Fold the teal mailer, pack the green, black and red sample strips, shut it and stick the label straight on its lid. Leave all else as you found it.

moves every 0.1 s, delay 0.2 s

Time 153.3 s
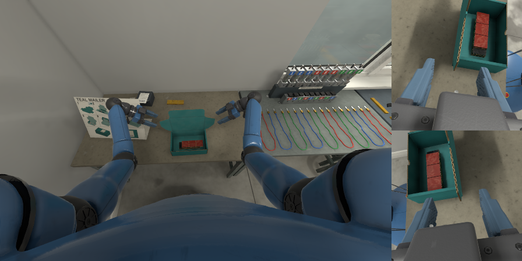C558 R534668377426567494492501600064e564639302 L441667370574567505508499400064e427637293

R488510498 L512510500
hold
R500500500
hold
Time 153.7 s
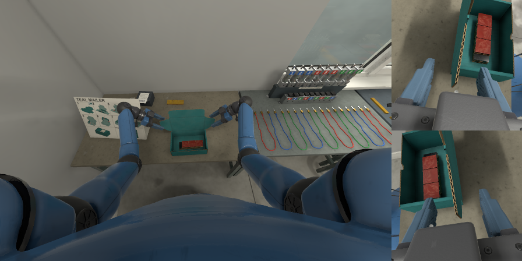C558 R526675376426567493492501600064e560640301 L450675370574567505508499400064e431639292

R500500500500500500460 L500500500500500500460
R500499500500500500460 L500500500500500500460
R500499500500500500460 L500499500500500500460
L500499500500500500460
R500500499500500500460 L500499499500500500460
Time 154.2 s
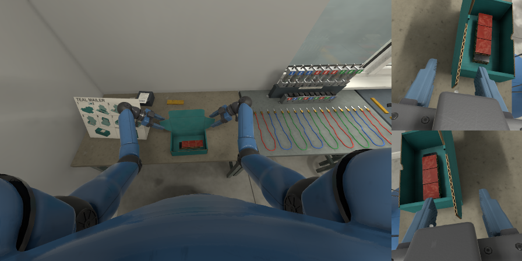C558 R526675376426567493492501600062e560640300 L450675370574567505508499400050e431639291

R500500499500500500460 L500500499500500500471
hold
hold
hold
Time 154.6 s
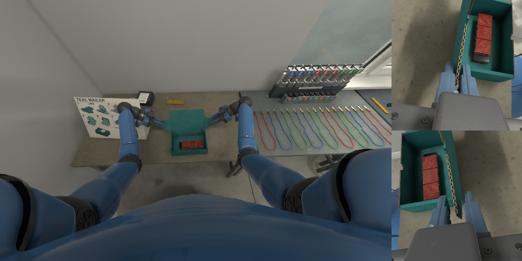C558 R526675376426567493492501600024e560640300 L450675370574567505508499400007e431639291

hold
R500499500500501500500 L500500500500499500500
R500500498500507500500 L500500498500493500500
R500499495500513500500 L500500495500487500500
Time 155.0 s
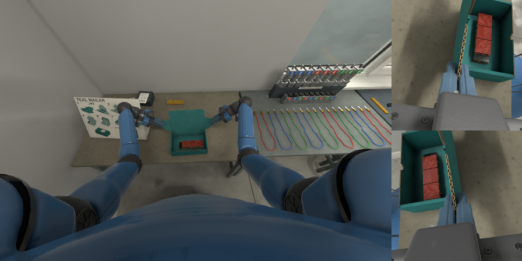C558 R526675376426567494493501600006e560640300 L450675370574567505508499400006e431639291

R500499492500517500500 L501499492500483500500
R499499492501519500500 L502499492500481500500
R498499492500519500500 L503499492500481500500
R497499492500519500500 L504500493500481500500
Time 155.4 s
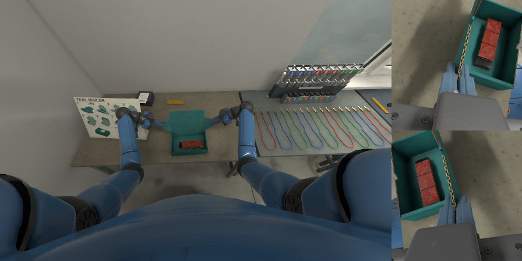C558 R526675374427567509513501599006e559645292 L450675368571567520528499404006e433645283

R496500493500519500500 L505500494500481500500
R495500493500519500500 L505500494500481500500
R495499493500519500500 L506500494500481500500
R495499494500519500500 L507500494500481500500
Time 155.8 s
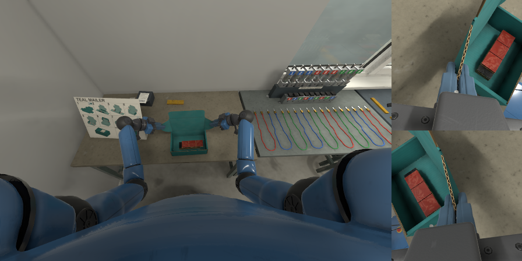C558 R525675371432567530542501591006e557651277 L451675365562567540555499416006e438651269

R494499494501519499500 L507500494500481500500
R494500494501519499500 L507500495500481500500
R494500495500519500500 L507500496500481501500
R493499495500519500500 L507500496501481501500
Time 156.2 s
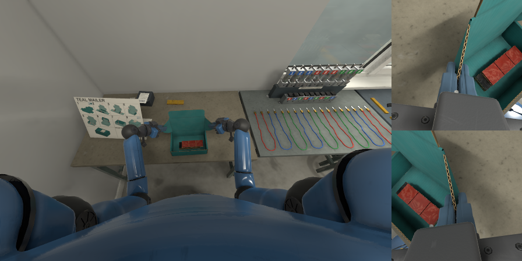C558 R523675368445568549567501574006e555654263 L453675363548568556577499436006e443654256

R493499495501518500500 L508500496502481500500
R493500495502518500500 L508500495502482500500
R493501494504518500500 L507501495503482500500
R494502493505518501500 L507502495504482500500
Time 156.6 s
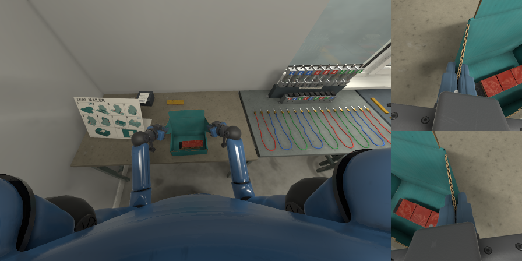C558 R521675366461567563585500552006e554655253 L456675361529567569592500461006e447655245

R494503493506517502500 L508503494506483500500
R494503492507516501500 L508504493508483500500
R494505492509516502500 L507505492509484499500
R494506492510515503500 L506507492510486499500
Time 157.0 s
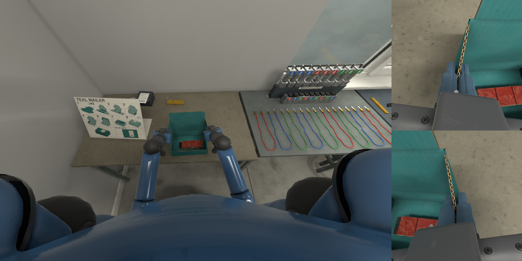C558 R518676363479561577596499527006e556655245 L459675359508561579599502488006e447655236

R495508491512512503500 L505508492512488499500
R496509490514510503500 L505510491514490498500
R498511490515506503500 L504511491515493499500
R499511491515503502500 L502512491516497500500
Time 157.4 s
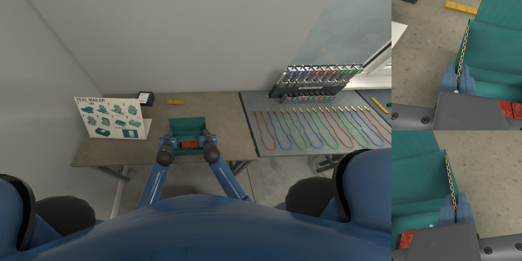C558 R516678359494545589600500506006e561654240 L461678355492546589600500509006e443654228

R500512492514501501500 L501512492515499501500
R501512493514500501500 L500512494513500501500
R501512494513499501500 L500512494513501502500
R501513495513499500500 L500513495513501502500
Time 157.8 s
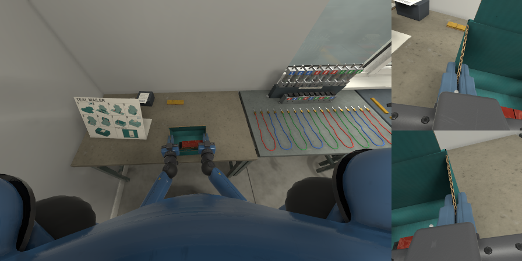C558 R516682355497523597600502502006e566653236 L462682351488523597599497513006e438653223

R501513496513499499500 L500513496513502502500
R501509498510498500500 L500509497510502502500
R501504500504499500500
R501501501
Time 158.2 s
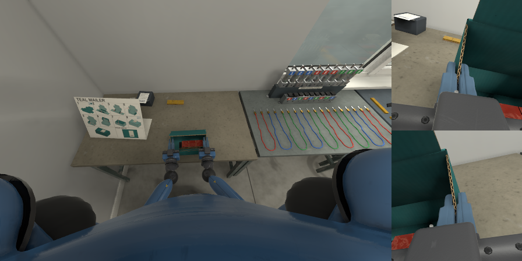C558 R516687352495503600600502505006e566653237 L462687348490503599600498510006e438653223

hold
R500500501500500500539
hold
hold
R500501500
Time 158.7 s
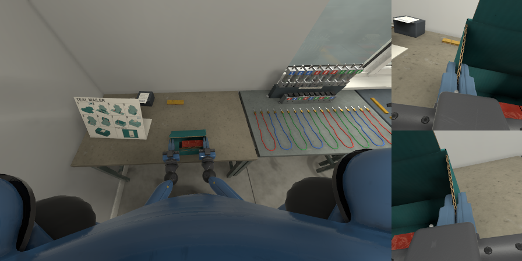C558 R516687352494501600600502506006e566653237 L462687348491501600600499510006e438653223

hold
hold
hold
hold
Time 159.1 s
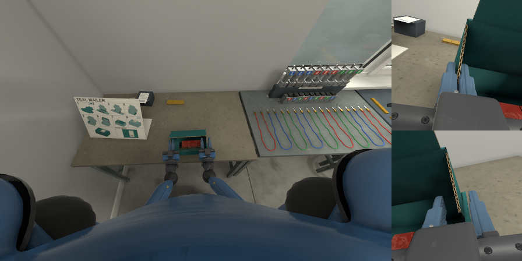C558 R516688352494501600600502506043e566653237 L462687348490501600600498510006e438653223

hold
R500499500
R500499499
R500500498
R501501497
R502501486495500500500
